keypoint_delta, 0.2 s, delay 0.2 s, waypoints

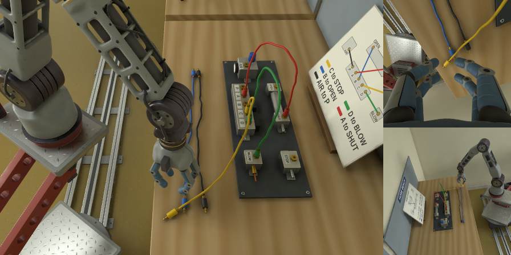R -39 707 389, 1 99 -10, 92 -5 -38, 30, tips 19 -23 147, 18 23 147, -18 23 147, -18 -23 147. Base. Camera 828, 0 78 62, 100 0 0

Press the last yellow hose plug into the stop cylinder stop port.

R490560458510500542493503501t500500500i500501500m500501500r500500500 B500500500
